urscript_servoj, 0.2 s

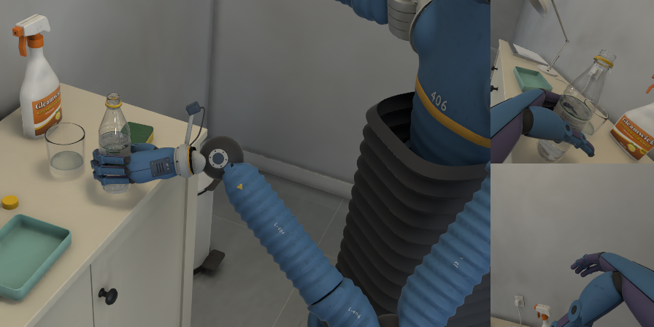R joints 84 71 -26 135 -132 90 -75, 592 -375 494, 79 36 -49, 57 -73 38, 116, tips 15 -27 139, 23 111 142, 6 111 142, -11 111 137. L joints 46 14 -43 111 1 -56 112, 793 -132 69, 44 -85 -29, -89 -45 -3, 50, tips 15 -8 146, 22 -72 142, 6 -73 143, -11 -82 138. Torso joints 232. Camera 1052 1089 953, -34 -74 -59, -93 36 8
servoj([1.4669, 1.2362, -0.4593, 2.3590, -2.2993, 1.5667, -1.3008]) # right
rq_move(0) # right
set_thumb([0.015, -0.027, 0.139]) # right
set_index([0.023, 0.111, 0.142]) # right
set_middle([0.006, 0.111, 0.142]) # right
set_ring([-0.011, 0.111, 0.137]) # right
servoj([0.7941, 0.2393, -0.7508, 1.9287, 0.0122, -0.9844, 1.9545]) # left
rq_move(145) # left
set_thumb([0.015, -0.008, 0.146]) # left
set_index([0.022, -0.072, 0.142]) # left
set_middle([0.006, -0.073, 0.143]) # left
set_ring([-0.011, -0.082, 0.138]) # left
set_torso([0.232])

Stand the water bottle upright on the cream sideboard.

servoj([0.7939, 0.2395, -0.7511, 1.9290, 0.0134, -0.9878, 1.9546]) # left
rq_move(116) # left
set_thumb([0.015, 0.006, 0.145]) # left
set_index([0.023, -0.089, 0.144]) # left
set_middle([0.006, -0.091, 0.144]) # left
set_ring([-0.011, -0.098, 0.139]) # left
